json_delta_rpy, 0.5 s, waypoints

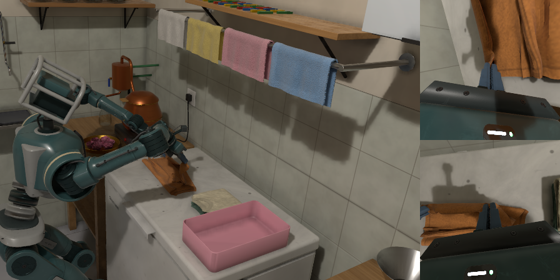R 569 -92 98, 61 2 -79, 13 -99 8, 4. L 584 119 34, 57 -41 -72, -59 41 -70, 3. Base. Camera -292 -1583 927, 51 77 -39, 85 -52 8

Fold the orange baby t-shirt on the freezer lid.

{"right": {"position": {"x": 59.5, "y": -4.3, "z": 3.7}, "rotation": {"roll": -1.2, "pitch": 5.5, "yaw": 7.2}, "grip": 0.05}, "left": {"position": {"x": 0.7, "y": 1.3, "z": 1.8}, "rotation": {"roll": 0.0, "pitch": 0.0, "yaw": -0.1}, "grip": 0.05}}
